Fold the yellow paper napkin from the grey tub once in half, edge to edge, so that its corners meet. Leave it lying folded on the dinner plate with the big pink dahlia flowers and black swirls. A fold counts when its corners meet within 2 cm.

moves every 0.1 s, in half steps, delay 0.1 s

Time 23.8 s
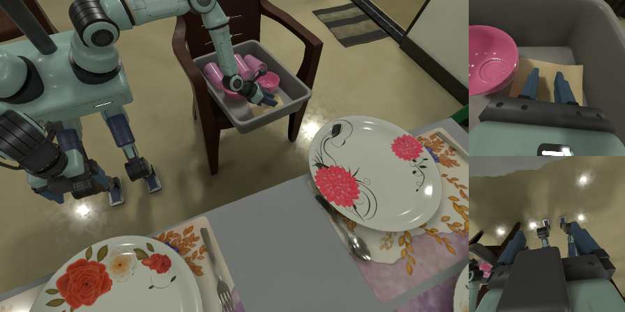C561 R411648309500600500408500461094e356557348 L547716443579560514525490404033e473616461

L491502491
hold
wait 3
L500502500
L498506498
L498510496502500498500
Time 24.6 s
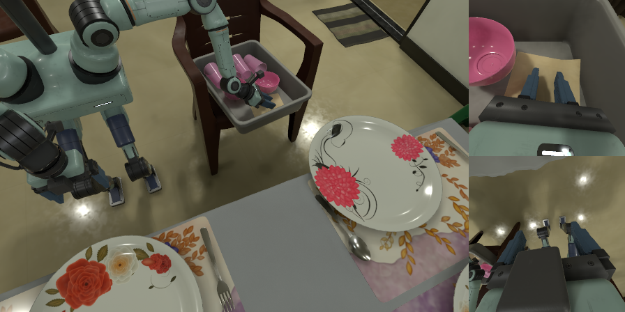C561 R411648309500600500408500461094e356557348 L545716441579560514525490404033e474616460

L498512496
L500512496
L500512498
L500500500
hold
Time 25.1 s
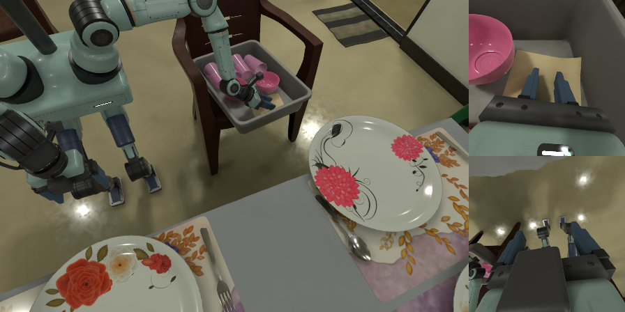C561 R411648309500600500408500461094e356557348 L545718441579559515525491404033e474618460

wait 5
L500504500
L500506500
hold
L498508498
hold
hold
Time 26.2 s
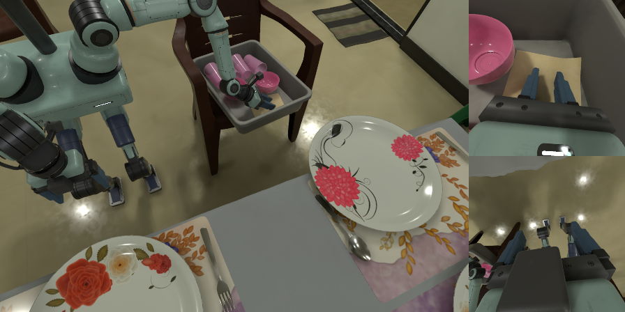C561 R411648309500600500408500461094e356557348 L545718441579559515525491404033e474618460

hold
hold
L500508500498500502500
L500510500496500502500
hold
hold
hold
L498508498
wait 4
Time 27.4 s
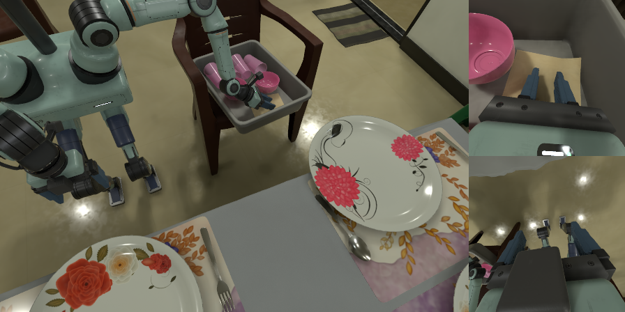C561 R411648309500600500408500461094e356557348 L545718441580559515525490404033e474618461

L498510498500502502500
hold
hold
L498510498500500502500
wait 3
L498510498500500502496
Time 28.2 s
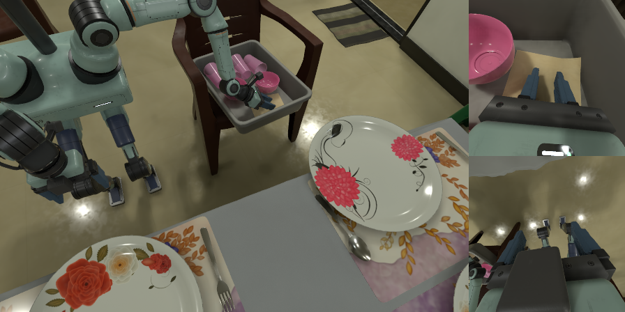C561 R411648309500600500408500461094e356557348 L545718441580559515525490404033e474618460

hold
hold
L500510500
L500510500498502504495
hold
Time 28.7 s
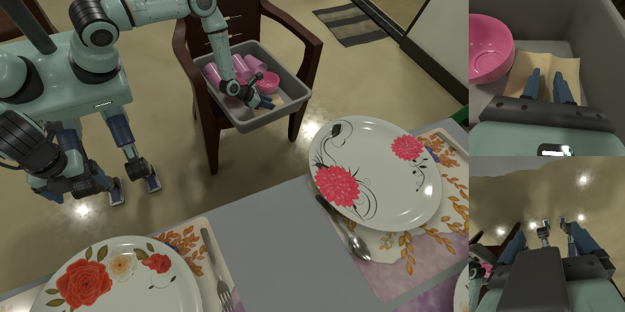C561 R411648309500600500408500461094e356557348 L545718441580559515525490404024e474619460

L498510498500500502494
L498510498500500502500
L498508498
hold
L498510498500500502493
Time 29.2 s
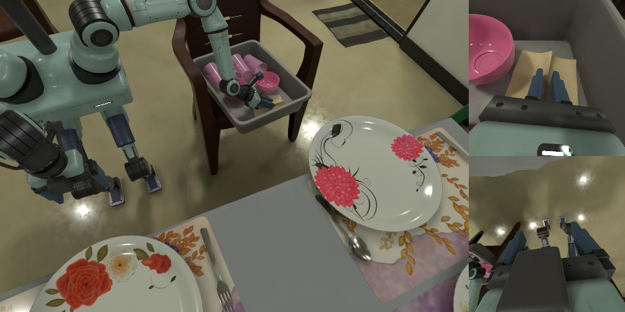C561 R411648309500600500408500461094e356557348 L545718441580559515525490404018e474618460

hold
L498510498500500502496
hold
L498508500498500504495
L498510500
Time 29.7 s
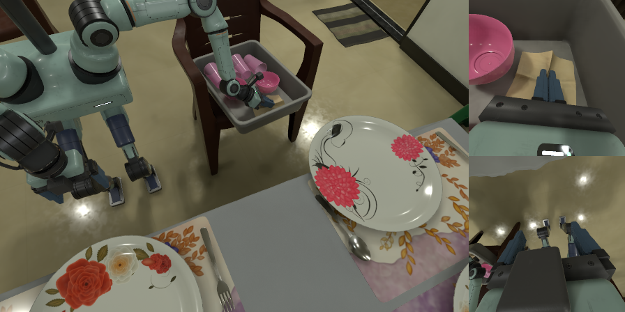C561 R411648309500600500408500461094e356557348 L545718441580558515525490404002e474619460

hold
hold
L498510498500502502500
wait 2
L498510500500500502500
hold
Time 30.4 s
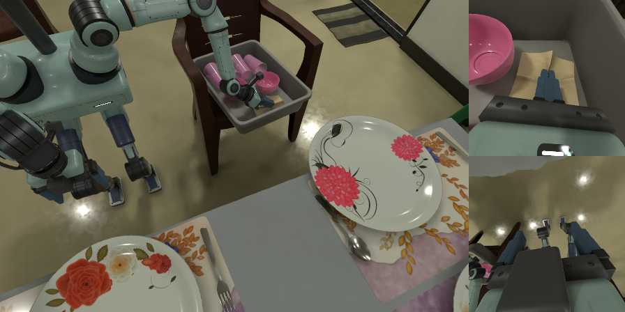C561 R411648309500600500408500461094e356557348 L545718441580559514525490404002e474618460

hold
L499484494
L501454490
L504416482
L508384481
L508370479500502498500
L508364481500506498500
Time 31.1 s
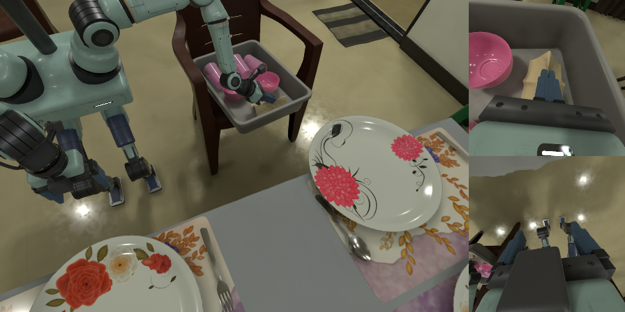C561 R411648309500600500408500461094e356557348 L546706438579560514525490404002e474610460

L506362480502508498500
L506360482502508498500
L508360481502508498500
L512362475502508498500
L519364468502510496500
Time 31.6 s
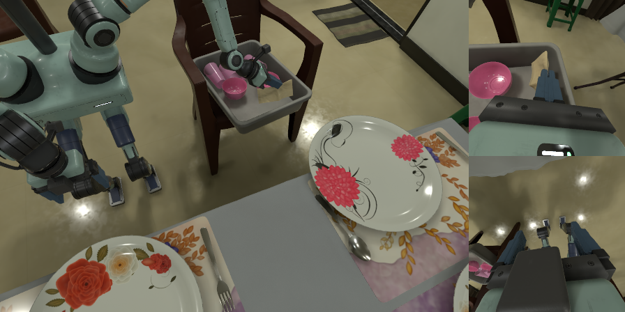C561 R411648309500600500408500461094e356557348 L547680435580558511520491403002e469586456

L524368456502512496500
L533374445503516494500
L538378435505520494500
L544384428505522492500
L549388420505522492500
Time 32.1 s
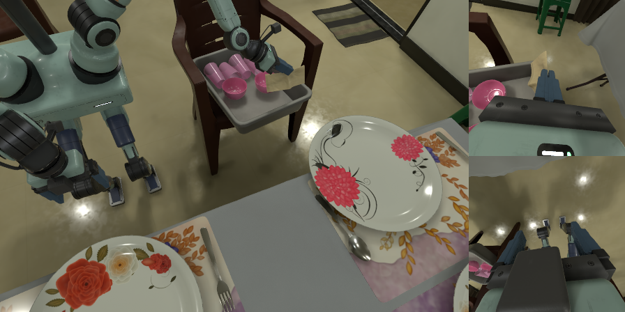C561 R411648309500600500408500461094e356557348 L552657426583556505511492401002e462567447

L551392416505524492500
L554394414505524492500
L554396414505524492500
L554398412503524492500
L556404407503524492500
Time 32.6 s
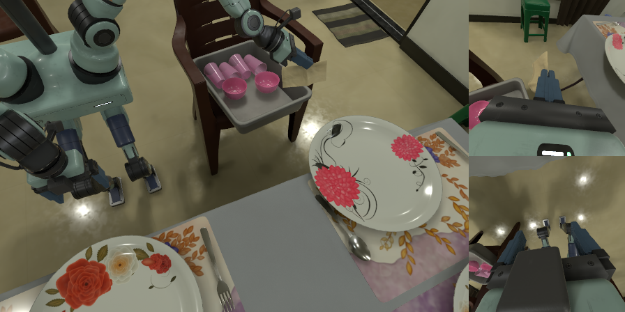C561 R411648309500600500408500461094e356557348 L562637411585552494496495400002e458560437

L561412403505524492500
L565424395505526492500
L566438391505526490500
L556454405503522492500
L545472424503518492500
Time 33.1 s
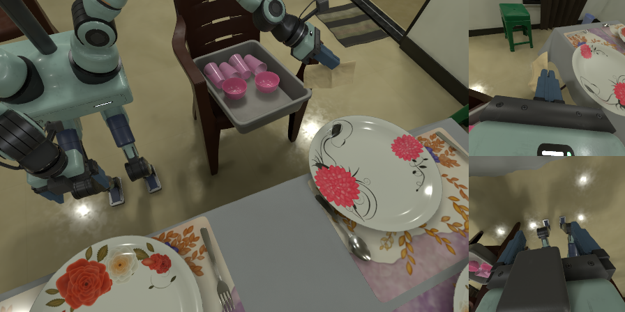C561 R411648309500600500408500461094e356557348 L573622393586549482480498402002e459560427

L535482441503514494500
L530488450502512496500
L528492454502510496500
L528492452502510496500e508522426
L531490446502512496500e507528416
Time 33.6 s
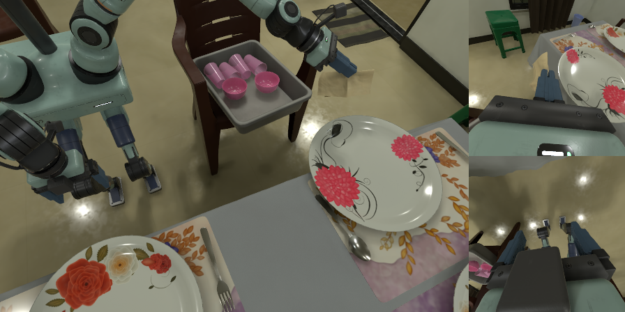C561 R411648309500600500408500461094e356557348 L580619382585546475472500404002e463564419

L535486439503514494500e511538415
L538484433503514494500e515546423
L545484426505516494500
L554484412505518492500
L556486407505520492500
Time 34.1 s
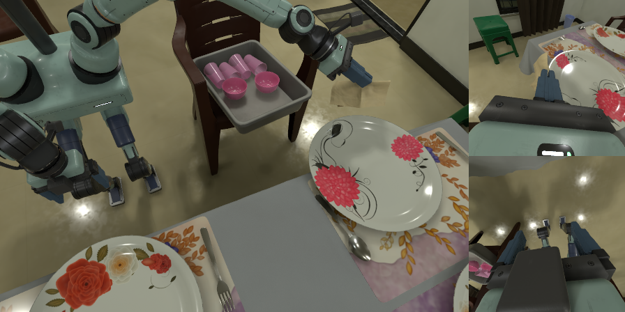C561 R411648309500600500408500461094e356557348 L587617371584544468464502407002e466571405

L552488412505520492500
L541490425503516494500
L525494448502512496500
L511498467
hold
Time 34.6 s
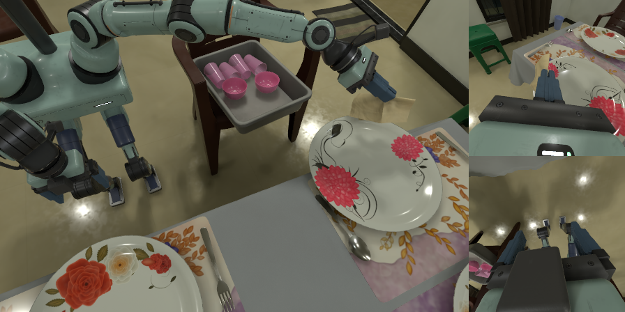C561 R411648309500600500408500461094e356557348 L595615357582542461454506411002e474593398

hold
hold
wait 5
L499510492502500500500
L497520484504500498500
L494534471506500497500
